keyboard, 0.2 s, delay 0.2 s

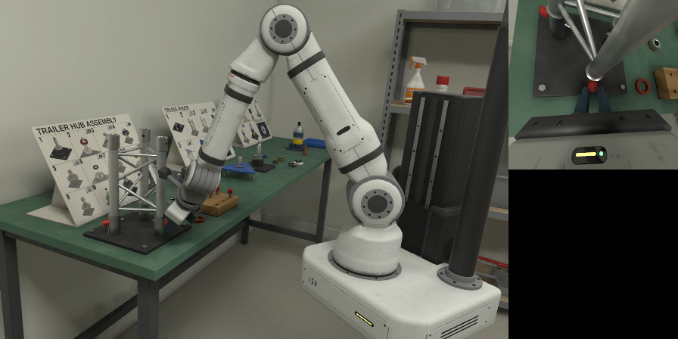R -192 445 1039, -41 77 49, 38 -34 86, 14. Base. Camera 490, 2 26 97, 100 -7 0

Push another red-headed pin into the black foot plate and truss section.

> d1 z12
